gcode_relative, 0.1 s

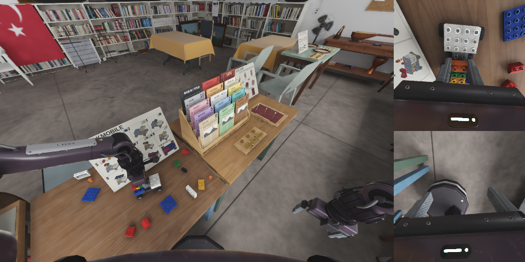R 236 -451 104, -1 0 -100, -63 -77 0, 110. L 409 258 71, 0 1 -100, -92 -38 0, 30. Base. Head 0 46. Camera 134 -2 717, 70 0 -72, 0 -100 0

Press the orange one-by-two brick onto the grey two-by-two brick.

T2 G91 G1 X0.2 Y-0.2 Z-1.6 A0.0 B0.0 C0.0 S0.4
